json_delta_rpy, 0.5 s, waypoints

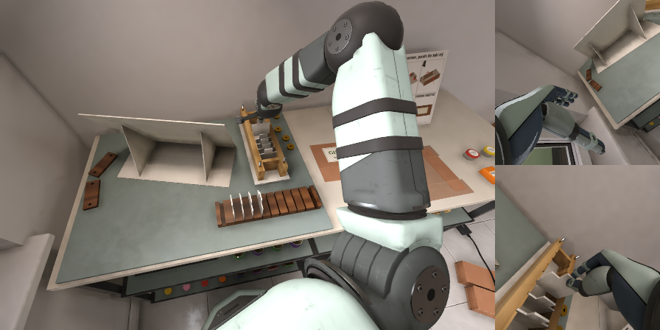R 593 -381 162, 11 -15 -98, 88 -44 17, 0, tips 13 34 104, 15 45 105, 6 38 53, -9 36 47. L 390 342 351, -1 0 -100, -97 25 1, 81, tips 13 10 103, 18 -89 104, 3 -89 105, -11 -90 102. Base. Head -31 53. Camera 118 -38 672, 51 -31 -80, -51 -86 0

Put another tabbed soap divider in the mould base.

{"right": {"position": {"x": -1.9, "y": -3.6, "z": -40.8}, "rotation": {"roll": 2.8, "pitch": -1.0, "yaw": 0.0}, "thumb": {"thumb_x": 1.4, "thumb_y": 8.7, "thumb_z": -3.0}, "index": {"index_x": 1.1, "index_y": -8.8, "index_z": -3.5}, "middle": {"middle_x": 0.0, "middle_y": 0.0, "middle_z": -0.1}, "ring": {"ring_x": 0.0, "ring_y": 0.1, "ring_z": 0.0}}, "left": {"position": {"x": 0.1, "y": -0.2, "z": 0.0}}, "base": {"forward": 0.1, "left": 0.0, "turn_left": 0.0}, "head": {"pan": -0.1, "tilt": 0.0}}
